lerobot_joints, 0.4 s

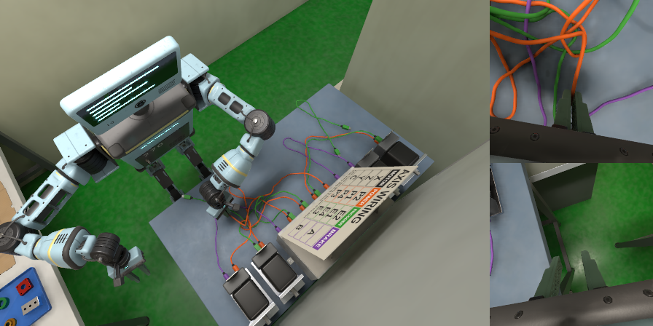R joints 114 76 -91 125 70 -76 57, 473 -360 168, 42 -4 -91, -9 -100 0, 31. L joints 118 12 -114 102 78 -70 107, 464 25 49, 20 5 -98, 24 -97 0, 4. Torso joints 440. Base. Camera 801 -58 1198, -37 23 -90, 65 76 -7
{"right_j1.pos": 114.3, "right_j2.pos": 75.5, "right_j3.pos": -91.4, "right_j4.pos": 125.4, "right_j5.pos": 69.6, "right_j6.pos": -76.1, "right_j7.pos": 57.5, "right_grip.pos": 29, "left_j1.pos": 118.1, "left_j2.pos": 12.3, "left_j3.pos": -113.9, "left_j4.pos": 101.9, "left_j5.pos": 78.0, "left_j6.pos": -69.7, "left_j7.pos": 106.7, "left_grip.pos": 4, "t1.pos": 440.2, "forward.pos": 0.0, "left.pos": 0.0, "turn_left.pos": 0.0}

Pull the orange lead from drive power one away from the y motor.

{"right_j1.pos": 114.4, "right_j2.pos": 75.5, "right_j3.pos": -91.4, "right_j4.pos": 125.4, "right_j5.pos": 69.6, "right_j6.pos": -76.2, "right_j7.pos": 57.5, "right_grip.pos": 29, "left_j1.pos": 126.3, "left_j2.pos": 18.4, "left_j3.pos": -109.9, "left_j4.pos": 110.3, "left_j5.pos": 84.7, "left_j6.pos": -72.2, "left_j7.pos": 96.6, "left_grip.pos": 0, "t1.pos": 440.0, "forward.pos": 0.0, "left.pos": 0.1, "turn_left.pos": 0.0}
